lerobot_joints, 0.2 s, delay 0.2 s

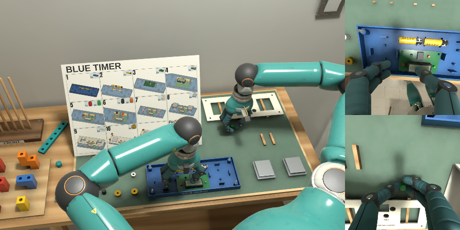R joints 121 92 -87 114 104 -81 -18, 476 -296 35, 2 4 -100, 40 91 4, 5, tips 0 -12 145, 12 9 146, -12 12 147. L joints 125 40 -73 110 -80 93 -21, 404 -16 52, 3 3 -100, -48 -88 -4, 51, tips 0 35 146, 12 -33 147, -12 -33 147. Torso joints 353. Base. Camera -39 354 985, 53 -40 -74, -60 -80 1
{"right_j1.pos": 120.6, "right_j2.pos": 91.8, "right_j3.pos": -86.5, "right_j4.pos": 114.1, "right_j5.pos": 103.6, "right_j6.pos": -81.5, "right_j7.pos": -18.5, "right_grip.pos": 4, "right_thumb_x.pos": 0.0, "right_thumb_y.pos": -12.1, "right_thumb_z.pos": 145.2, "right_index_x.pos": 11.5, "right_index_y.pos": 9.1, "right_index_z.pos": 145.6, "right_middle_x.pos": -11.5, "right_middle_y.pos": 11.6, "right_middle_z.pos": 146.6, "left_j1.pos": 125.4, "left_j2.pos": 40.4, "left_j3.pos": -73.4, "left_j4.pos": 110.1, "left_j5.pos": -79.9, "left_j6.pos": 92.9, "left_j7.pos": -21.0, "left_grip.pos": 41, "left_thumb_x.pos": 0.0, "left_thumb_y.pos": 35.4, "left_thumb_z.pos": 145.8, "left_index_x.pos": 11.5, "left_index_y.pos": -33.0, "left_index_z.pos": 146.7, "left_middle_x.pos": -11.5, "left_middle_y.pos": -33.0, "left_middle_z.pos": 146.9, "t1.pos": 352.7, "forward.pos": 0.0, "left.pos": 0.0, "turn_left.pos": 0.0}

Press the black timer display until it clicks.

{"right_j1.pos": 124.4, "right_j2.pos": 90.1, "right_j3.pos": -83.8, "right_j4.pos": 116.3, "right_j5.pos": 107.3, "right_j6.pos": -85.8, "right_j7.pos": -33.4, "right_grip.pos": 0, "right_thumb_x.pos": 0.0, "right_thumb_y.pos": -10.1, "right_thumb_z.pos": 144.3, "right_index_x.pos": 11.5, "right_index_y.pos": 9.7, "right_index_z.pos": 145.7, "right_middle_x.pos": -11.5, "right_middle_y.pos": 6.2, "right_middle_z.pos": 144.8, "left_j1.pos": 127.3, "left_j2.pos": 42.4, "left_j3.pos": -74.5, "left_j4.pos": 106.6, "left_j5.pos": -78.8, "left_j6.pos": 94.3, "left_j7.pos": -22.2, "left_grip.pos": 25, "left_thumb_x.pos": 0.0, "left_thumb_y.pos": 22.2, "left_thumb_z.pos": 144.7, "left_index_x.pos": 11.5, "left_index_y.pos": -22.2, "left_index_z.pos": 145.7, "left_middle_x.pos": -11.5, "left_middle_y.pos": -22.3, "left_middle_z.pos": 145.9, "t1.pos": 351.9, "forward.pos": 0.0, "left.pos": 0.1, "turn_left.pos": 0.0}
